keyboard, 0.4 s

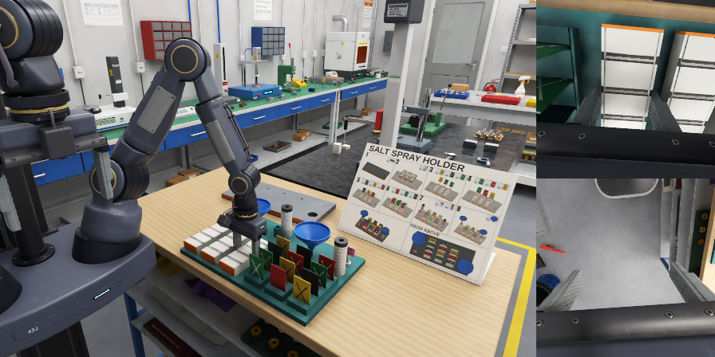R -281 220 431, 0 100 0, 65 0 76, 110. L -58 569 814, 0 100 0, -77 0 64, 55. Base. Camera 601, 0 39 92, 100 0 0

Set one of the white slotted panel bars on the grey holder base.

L> d1 r21 x10
